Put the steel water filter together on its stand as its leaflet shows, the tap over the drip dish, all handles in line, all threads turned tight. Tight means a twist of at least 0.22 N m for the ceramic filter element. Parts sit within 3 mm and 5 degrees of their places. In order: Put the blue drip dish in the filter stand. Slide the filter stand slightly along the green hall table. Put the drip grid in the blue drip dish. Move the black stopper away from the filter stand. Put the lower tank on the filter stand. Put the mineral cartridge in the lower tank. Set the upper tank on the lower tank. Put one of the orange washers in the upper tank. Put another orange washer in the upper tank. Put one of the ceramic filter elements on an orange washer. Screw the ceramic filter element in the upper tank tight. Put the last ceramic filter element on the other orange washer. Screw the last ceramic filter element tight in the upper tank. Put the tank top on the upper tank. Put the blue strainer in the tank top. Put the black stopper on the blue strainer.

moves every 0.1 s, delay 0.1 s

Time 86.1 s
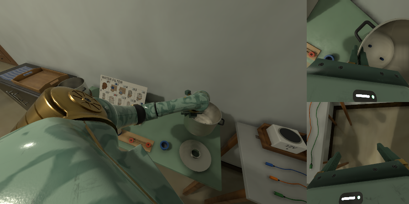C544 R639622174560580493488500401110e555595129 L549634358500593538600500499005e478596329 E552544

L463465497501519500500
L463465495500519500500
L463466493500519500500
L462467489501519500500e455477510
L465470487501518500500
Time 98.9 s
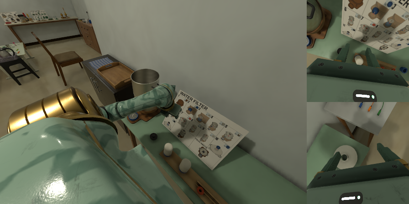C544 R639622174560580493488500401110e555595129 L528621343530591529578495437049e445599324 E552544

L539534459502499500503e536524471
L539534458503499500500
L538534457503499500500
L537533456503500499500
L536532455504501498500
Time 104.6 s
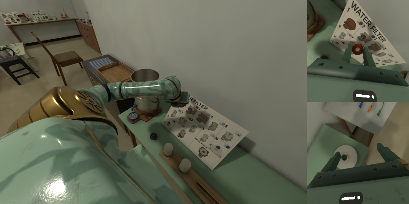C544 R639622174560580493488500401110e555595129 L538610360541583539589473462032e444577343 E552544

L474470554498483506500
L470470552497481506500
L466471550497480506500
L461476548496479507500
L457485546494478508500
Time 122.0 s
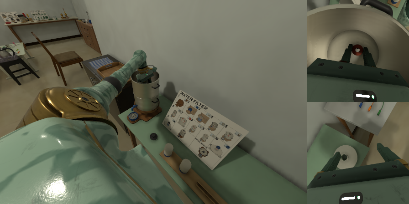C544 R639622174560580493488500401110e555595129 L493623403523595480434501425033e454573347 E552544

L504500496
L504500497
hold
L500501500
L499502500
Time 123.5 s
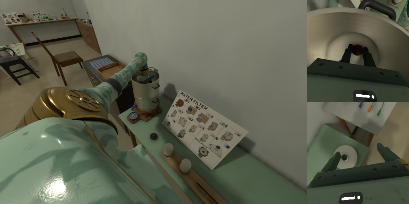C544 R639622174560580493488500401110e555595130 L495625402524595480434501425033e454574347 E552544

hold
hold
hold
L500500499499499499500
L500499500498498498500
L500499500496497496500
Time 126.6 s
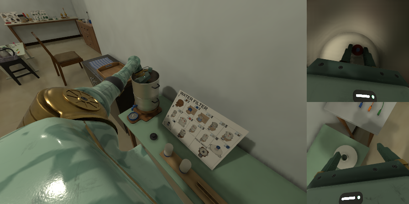C544 R639622174560580493488500401110e555595129 L494627402545585471445501416033e456573348 E552544

hold
hold
hold
L500500500500500500515
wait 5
L500491500
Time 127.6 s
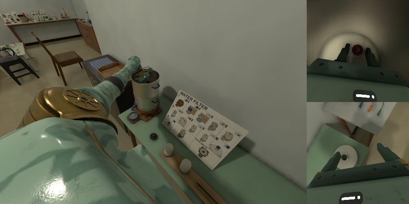C544 R639622174560580493488500401110e555595129 L495627402544585471445500416048e456573348 E552544

L500480500
L499466500
L499456500
L499454505501500500500
L500456510504499500500
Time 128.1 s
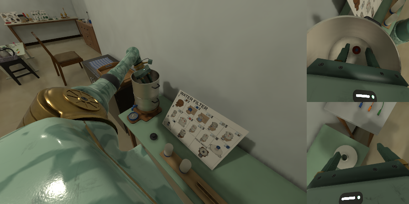C544 R639622174560580493488500401110e555595129 L495612403544585472445501416048e452570348 E552544

L508455507509498497500
L518454498514498495504e479503495
L527462485519499495500e476515489
L534474475523500496504e478522485
L537491470525502498500e487530481
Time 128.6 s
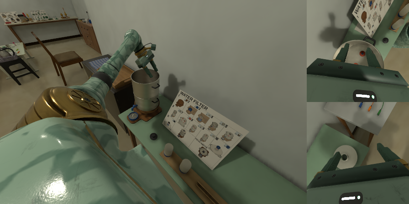C544 R639622174560580493488500401110e555595129 L503590402549587495448525418056e444568347 E552544

L537505469526505499506e498537479
L536517465525510501500e505540477
L534525459522515502506e508539475
L530531453516519505500e506532477
L524535448510521508505e504524481
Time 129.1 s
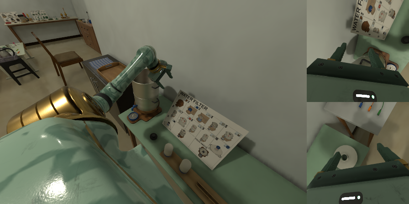C544 R639622174560580493488500401110e555595129 L522597383551583524436555447068e443587336 E552544

L517538445506521510500e501518483
L511539444505520511503e499515484
L504540444504518513500e498513485
L499541444503516514500e498512486
L496543445500514515500e501511487
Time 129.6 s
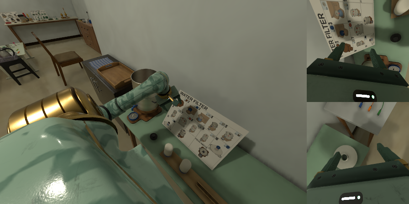C544 R639622174560580493488500401110e555595129 L529617353540590518412543481076e443597327 E552544

L494545447497511517500e506511488
L492548450494508518500e511512487
L491548454493505517500e513513486
L492542461493503515500e513512487
L493534468494502513500e513510489
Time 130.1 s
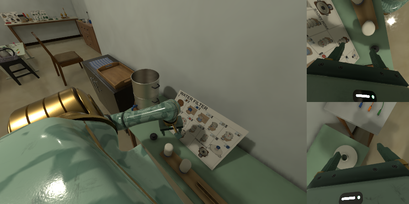C544 R639622174560580493488500401110e555595130 L525642326514599506401514494076e447604319 E552544

L494522477496502510500
L495513486497502507500
L497505493498502504500
L499501497499501501500
hold
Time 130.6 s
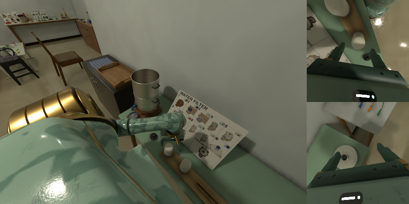C544 R639622174560580493488500401110e555595129 L523651317500600500400500498076e451607316 E552544

hold
hold
L499506499
L500513498
L500521498
L500525499
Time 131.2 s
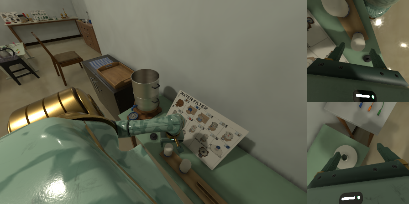C544 R639622174560580493488500401110e555595129 L523655317500600500400500497076e451607314 E552544

L500527499
L500524500
L499518500
L500511500500501499460
L500505500500500500460
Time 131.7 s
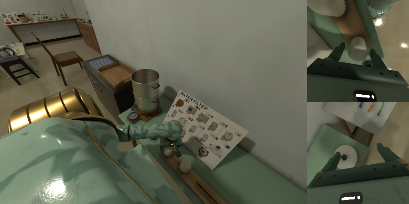C544 R639622174560580493488500401110e555595129 L522667317500600499400500498076e450609311 E552544

L500501500500499500460
L500500500500499500460
L500500500500500499490
L500500500500500500490
L500500500500500500490
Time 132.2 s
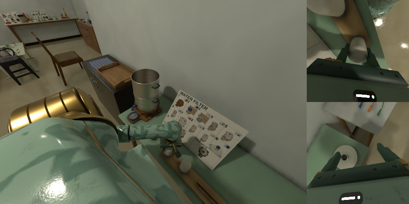C544 R639622174560580493488500401110e555595129 L522668317500600500400500497048e450609310 E552544

hold
hold
L500492502
L501482507502501499500
L502469520508504497500
L503460533514506496500
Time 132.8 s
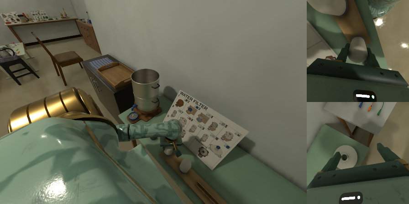C544 R639622174560580493488500401110e555595129 L523664318501600501400501498048e450609311 E552544

L503456543521507497500
L503455549526506498500
L504454551527507498500
L506453552526509499500
L508452552524511500500
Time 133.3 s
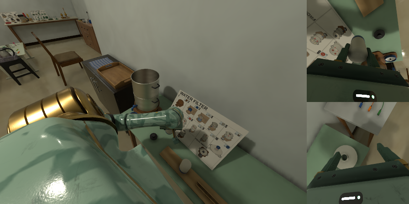C544 R639622174560580493488500401110e555595129 L524642341509592538401504512048e448602321 E552544

L509451550521512501500
L510451548517513502500
L510451548513514504500
L509453547509515505500e498466528
L508453547507516506500e497463527
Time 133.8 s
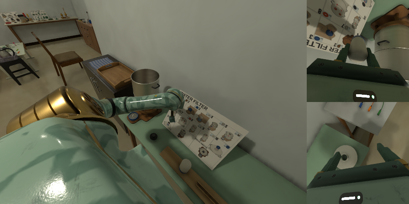C544 R639622174560580493488500401110e555595129 L530616368518575564406494534048e449590335 E552544

L505454548505518507500e496464522
L502456548503519508500
L496458549501519509500
L490460548499519510500
L482461546496519512500
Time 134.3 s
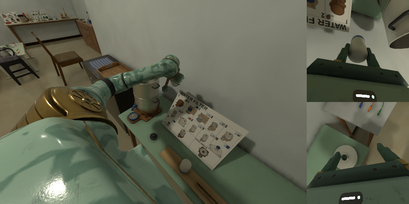C544 R639622174560580493488500401110e555595129 L532593394529574561425478562048e447572347 E552544

L475462542494518514500
L466469533491517515500
L458479524488516516500
L450493515486515516500
L445506508484514516500
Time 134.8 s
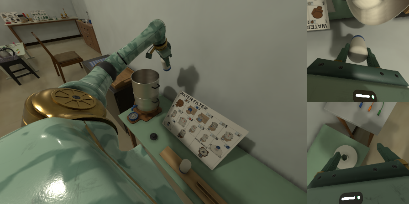C544 R639622174560580493488500401110e555595129 L516576414525589539456475586048e451557352 E552544

L446520504483510515500
L452530502484507514500
L462542505487503512500
L470550508489500510500
L480549507493498507500
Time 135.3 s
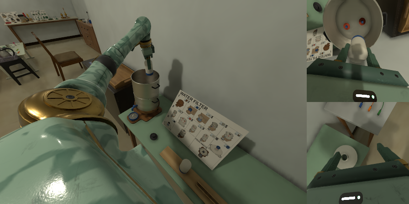C544 R639622174560580493488500401110e555595129 L491588417506599508477494597048e452553353 E552544

L488541505497498504500
L494529502499499502500
L497518501
L499509500500499501500
hold
